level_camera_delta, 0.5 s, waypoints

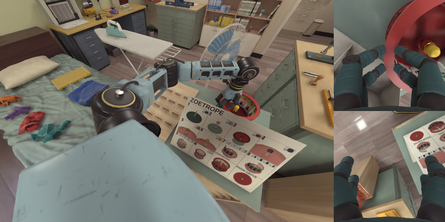R 423 268 -68, 0 100 0, -52 0 85, 112, tips 19 -66 131, 19 66 131, -19 66 131, -19 -66 131. L 307 472 377, 2 100 -1, 99 -2 16, 10, tips 18 14 130, 19 -12 131, -19 -12 130, -19 14 131. Base. Head 59 54. Camera 624, 0 81 59, 100 0 0

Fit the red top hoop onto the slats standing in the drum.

R500500500500500500500i500500500 L500513500501500501490t500474486i500538473m500538473r499464476 B500500500 E499500
